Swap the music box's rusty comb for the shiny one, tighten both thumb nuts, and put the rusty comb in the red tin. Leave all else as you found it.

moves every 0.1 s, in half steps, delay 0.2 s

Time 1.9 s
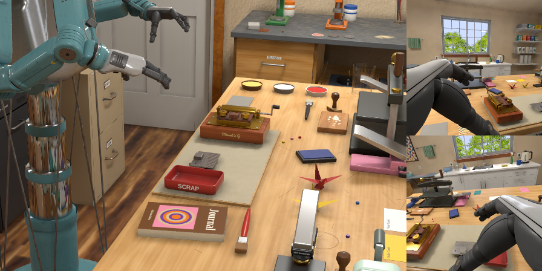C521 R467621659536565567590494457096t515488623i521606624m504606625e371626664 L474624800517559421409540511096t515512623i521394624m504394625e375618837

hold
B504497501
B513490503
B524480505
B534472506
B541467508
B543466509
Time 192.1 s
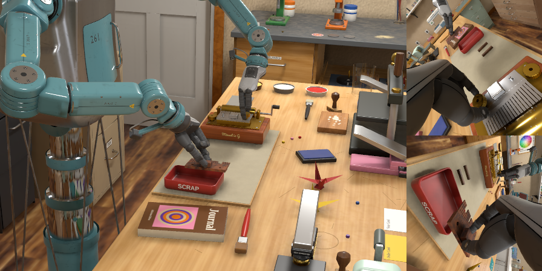C521 R505660625554582480527506596008t515530624i516561626m507545563e408608590 L535664721500600499525501597013t516474624i515435625m507456570e501579786

hold
Lt497489497i504511496
Lt496488497i504512496
Lt496487497i505512496
Lt496486498i504513497
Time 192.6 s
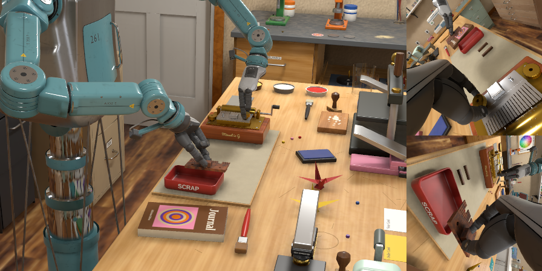C521 R505660625554582480527506596008t515530624i516562626m507545563e408608590 L535664721500600499525501597010t514472624i517437625m507456570e501579786

Lt497485498i503513497
Lt499485498i501513497
Lt501485498i500513496
Rt503515495i502484494 Lt497497500i504502500
Lt496501500i505499500
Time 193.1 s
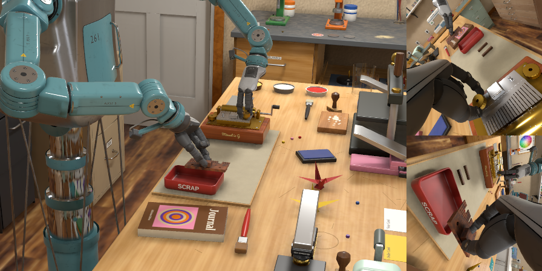C521 R505660625554582480527506596008t515530624i516562626m507545563e408608590 L535664721500600499525501597004t503468624i527441626m507456570e501579786

Lt496502500i503497500
Lt501505500i499495500
Lt508508500i492492500
Lt515508500i486492500
Lt515506500i486495500
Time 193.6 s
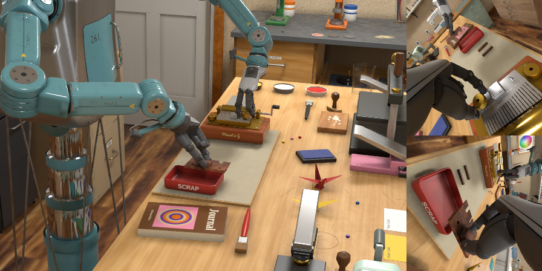C521 R505660625554582480527506596008t516530624i515561625m507545563e408608590 L535664721500600499525501597007t500470624i530439625m507456570e501579786

Lt510499499i492501499
Lt504492498i497508498
Lt501487498i501513498
Lt498488498i502512498
hold
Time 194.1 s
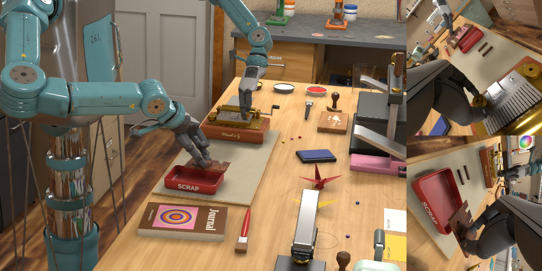C521 R505660625554582480527506596008t516530624i515561625m507545563e408608590 L535664721500600499525501597012t517473624i515436625m507456570e501579786

Lt497489497i503511497
Lt497488497i504512496
Lt496487497i504512496
Lt496486497i504513496
Lt497485498i503513497
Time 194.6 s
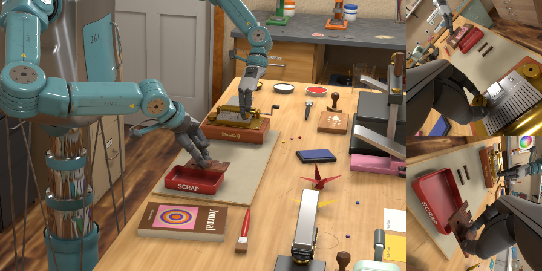C521 R505660625554582480527506596008t516530624i515561625m507545563e408608590 L535664721500600499525501597010t512472624i519437625m507456570e501579786

Lt499485498i503513497
Lt501485498i501513497
Lt496496500i503503500
Lt495499500i503500500
Lt495501500i504498500
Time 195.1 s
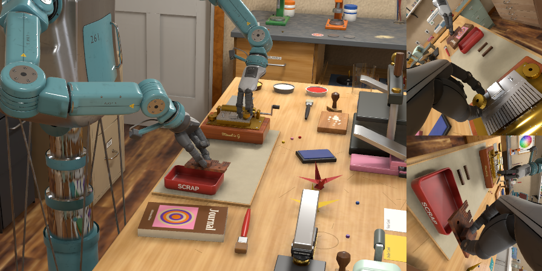C521 R505660625554582480527506596008t516530624i515561625m507545563e408608590 L535664721500600499525501597003t503467624i528442626m507456570e501579786

Lt499503499i501496499
Lt505507500i495493500
Lt513508500i488492500
Lt516507500i485494500
Lt512502500i489499500
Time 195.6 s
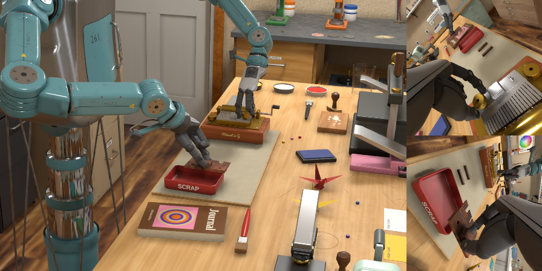C521 R505660625554582480527506596008t516530624i515561625m507545563e408608590 L535664721500600499525501597010t502471624i528437625m507456570e501579786

Lt506496499i495505499
Rt500515496 Lt502489498i500511498
Lt501487497i502513497
Lt498489497
Lt497489498i502511497
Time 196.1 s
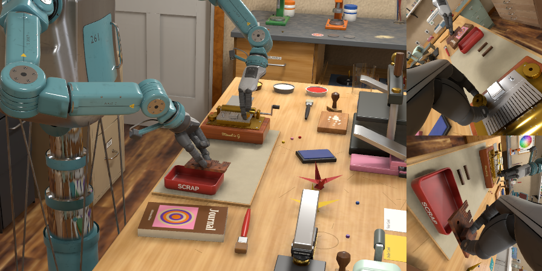C521 R505660625554582480527506596008t516530624i515561625m507545563e408608590 L535664721500600499525501597011t516473624i515436625m507456570e501579786

Lt497488498i504512497
L500500500t496487498i505512497
Lt496486497i505512496
Lt497486497i504513496
Lt499485498i503513497
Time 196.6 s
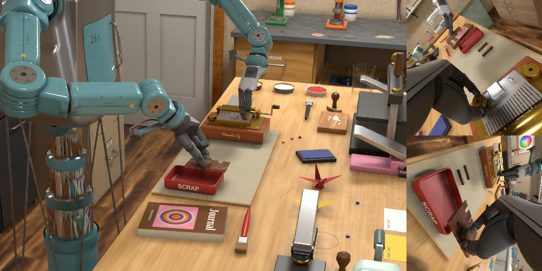C521 R505660625554582480527506596008t515529624i515561625m507545563e408608590 L535664721500600499525501597010t511471624i520437625m507456570e501579786

Lt500485498i501513497
Li499513497
Lt496498500i503501500
Lt495501500i504498500
Lt496502500i503497500
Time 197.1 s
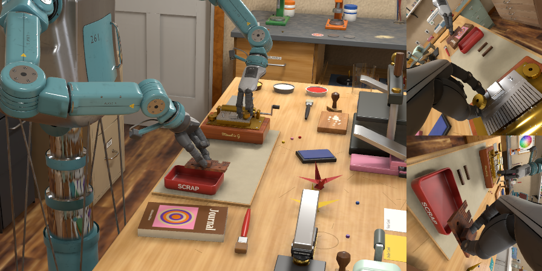C521 R505660625554582480527506596008t515529624i515561625m507545563e408608590 L535664721500600499525501597002t502467624i528443626m507456570e501579786

Rt502516495 Lt502505500i498494500
Lt510508500i491492500
Lt516508500i486493500
Lt514504499i487497499
Lt509498499i493502499
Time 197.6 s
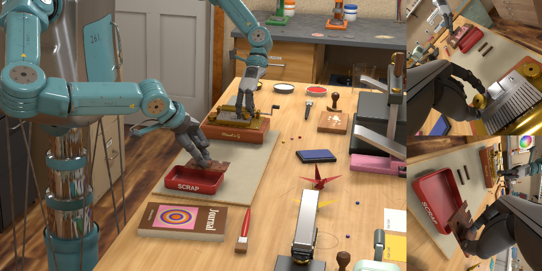C521 R505660625554582480527506596008t515530624i515561625m507545563e408608590 L535664721500600499525501597012t505473625i525435626m507456570e501579786

Lt503491498i498509498
Lt501488498i501513498
Lt498488498i502512498
hold
Lt497489498i503511497
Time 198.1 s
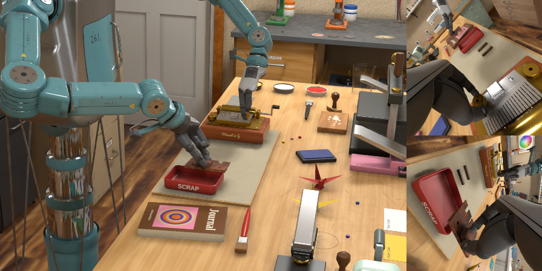C521 R505660625554582480527506596008t515530624i515561625m507545563e408608590 L535664721500600499525501597011t516472624i515436625m507456570e501579786

Lt497488497i504512496
Lt496487497i505512496
Lt496486497i504513496
Lt497485498i503513497
Lt499485498i502513497
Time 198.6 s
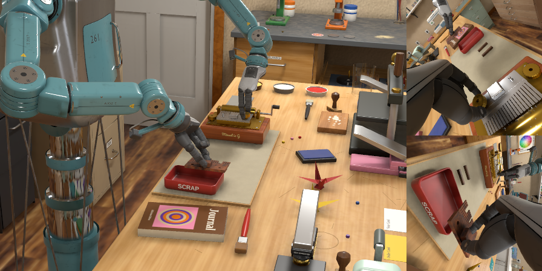C521 R505660625554582480527506596008t515530624i515561625m507545563e408608590 L535664721500600499525501597009t510471624i521438625m507456570e501579786

Lt501485498i500513497
Lt497497500i503502500
Lt496500500i504499500
Lt496501500i505498500
Lt500504500i501496500
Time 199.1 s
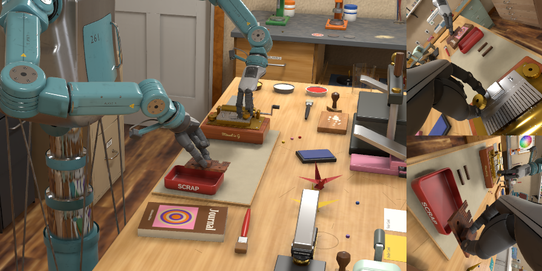C521 R505660625554582480527506596008t515530624i515561625m507545563e408608590 L535664721500600499525501597003t502467624i529442626m507456570e501579786

Lt507507500i494493500
Lt514508500i487492500
Lt515506500i485494500
Lt510501499i490499499
Lt505494499i496506499
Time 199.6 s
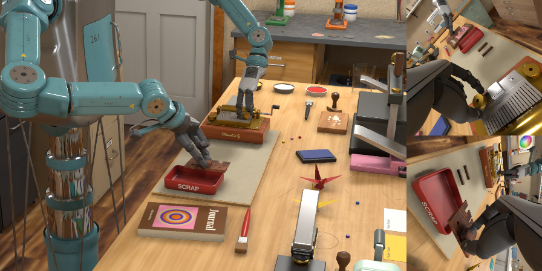C521 R505660625554582480527506596008t515530624i515561625m507545563e408608590 L535664721500600499525501597014t509474624i522434626m507456570e501579786

Lt502488498i501512498
Lt501487498i502513498
Lt498489497i502512497
Lt497489497
Lt496488497i503512496
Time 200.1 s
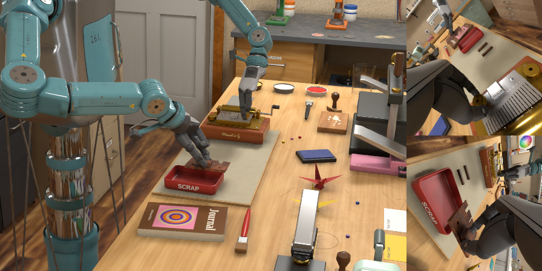C521 R505660625554582480527506596008t515530624i515561625m507545563e408608590 L535664721500600499525501597011t516472624i516437626m507456570e501579786

Lt496487497i505512496
Lt496486497i505512496
Lt496485498i504513497
Lt498485498i502513497
Lt500485498i501513497
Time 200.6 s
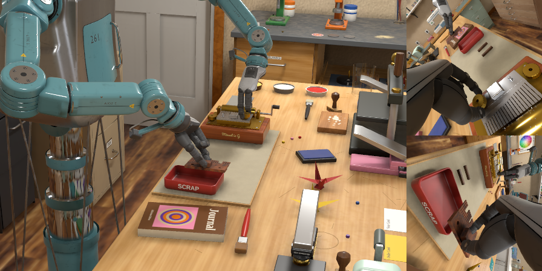C521 R505660625554582480527506596008t515530624i515561625m507545563e408608590 L535664721500600499525501597008t508470624i523439625m507456570e501579786

Lt502486498i499513496
Lt496499500i503501500
Lt495501500i504498500
Lt497503500i502496500
Lt504506500i497493500
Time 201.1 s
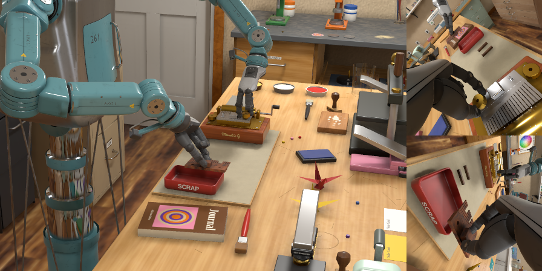C521 R505660625554582480527506596008t515530624i515561625m507545563e408608590 L535664721500600499525501597003t500467624i530442626m507456570e501579786

Lt512508500i490492500
Lt515507500i485493500
Lt513503499i488498499
Lt507497499i494504499
Lt503490498i499510498
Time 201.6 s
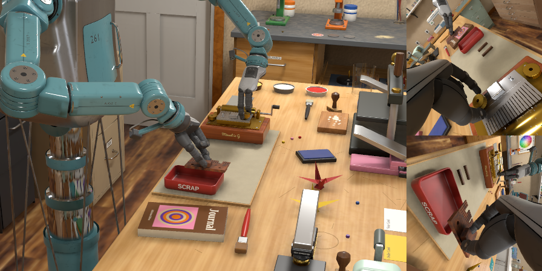C521 R505660625554582480527506596008t515530624i515561625m507545563e408608590 L535664721500600499525501597016t514475624i517433625m507456570e501579786

Lt501487498i502513498
Lt498489498
Li502511497
L500502500t497488497i503512496
Lt496487497i504512496
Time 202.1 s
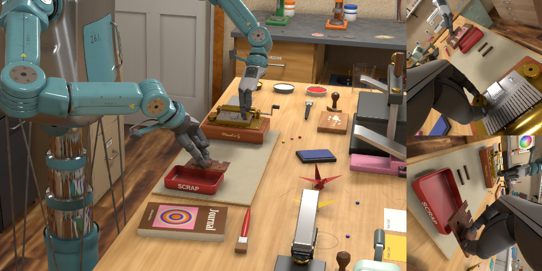C521 R505660625554582480527506596008t515530624i515561625m507545563e408608590 L535664721500600499525501597011t516473624i516437625m507456570e501579786

Lt495486497i505512496
Lt496485498i504513497
Lt498485498i503513497
Lt499485498i501513497
Lt501485498i500513497
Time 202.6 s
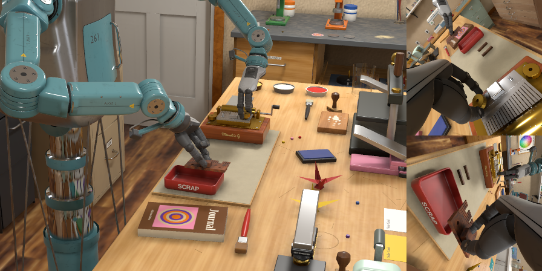C521 R505660625554582480527506596008t515530624i515561625m507545563e408608590 L535664721500600499525501597007t506470624i525440625m507456570e501579786

Lt496497500i503502500
Lt495501500i504498500
Li503497500
Lt501505500i499495500
Lt509508500i493492500
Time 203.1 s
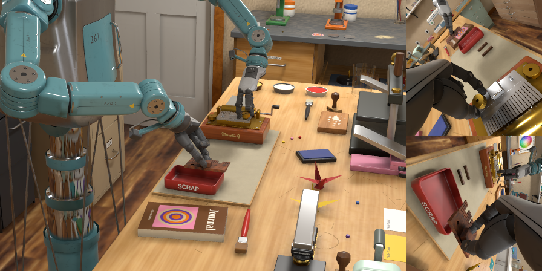C521 R505660625554582480527505596008t515530624i515561625m507545563e408608590 L535664721500600499525501597004t499468624i531441625m507456570e501579786

Lt515508500i486492500
Lt515506500i486495500
Lt510500499i492501499
Lt505492498i498508498
Lt501487497i501513497
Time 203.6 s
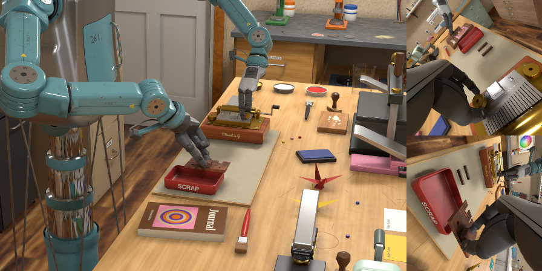C521 R505660625554582480527506596008t515530624i515561625m507545563e408608590 L535664721500600499525501597016t516476624i516433625m507456570e501579786

Lt498488498i501512498
hold
Lt497489497i503511497
Lt496488497i504512496
Lt495487497i505512496
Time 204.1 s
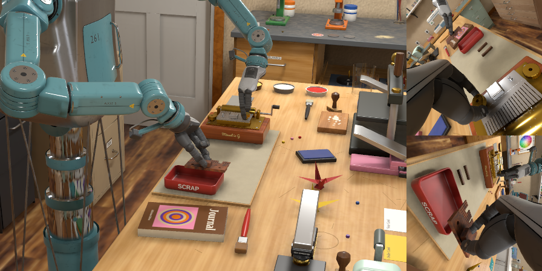C521 R505660625554582480527506596008t515530624i515561625m507545563e408608590 L535664721500600499525501597011t515472624i516437625m507456570e501579786

Lt496486498i505513497
Lt497485498i504513497
Lt499485498i502513497
Lt500485498i500513497
Lt497496500i503502500
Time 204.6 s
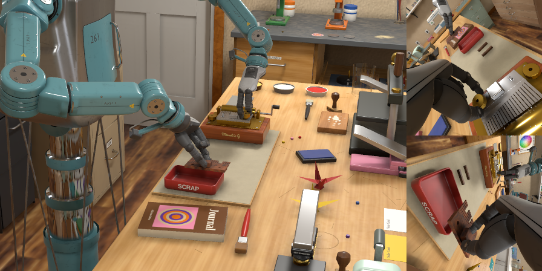C521 R505660625554582480527506596008t515530624i515561625m507545563e408608590 L535664721500600499525501597005t505469624i526441625m507456570e501579786

Lt496499500i504500500
Lt495501499i504498499
Lt498503499i501496499
Lt505507500i495493500
Lt513508500i488491500
